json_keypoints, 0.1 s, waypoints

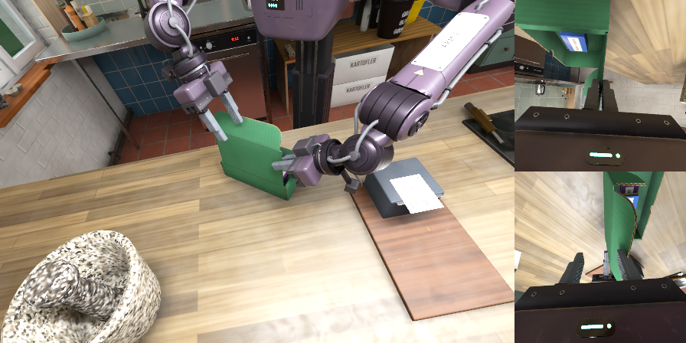R 577 77 239, 0 38 -92, -100 -2 -1, 53. L 556 182 143, -2 -84 -54, 100 -3 1, 5. Base. Camera 874 376 566, -50 -41 -76, -51 85 -13
{"right": {"points": [576.1, 31.1, 350.3, 613.3, 77.4, 239.7, 539.9, 76.1, 238.8]}, "left": {"points": [557.8, 283.3, 207.4, 568.0, 181.9, 142.9, 543.2, 182.6, 142.6]}, "base": [0.0, 0.0, 0.000]}

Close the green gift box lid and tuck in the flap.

{"right": {"points": [558.1, 29.5, 336.7, 596.7, 74.6, 226.0, 522.3, 76.7, 225.9]}, "left": {"points": [560.3, 284.3, 206.9, 568.2, 183.2, 142.0, 548.2, 183.6, 142.0]}}
